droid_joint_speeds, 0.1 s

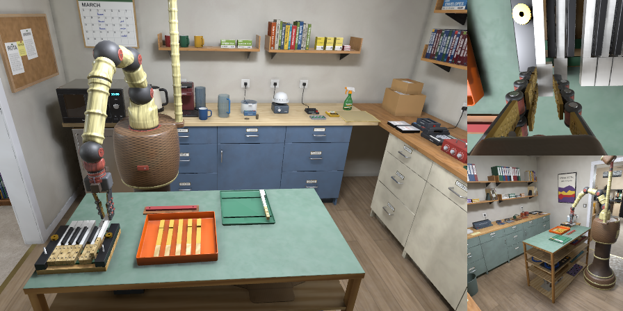R joints 8 31 36 79 6 33 -13, 641 -70 94, 2 5 -100, -1 -100 -5, 21. Torso joints 403. Base. Camera 1715 334 853, -90 10 -42, 10 100 2

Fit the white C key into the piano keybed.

[0.07, 0.08, 0.00, -0.07, 0.22, 0.04, -0.20, 0.91, 0.000, 0.000, 0.000, 0.00]
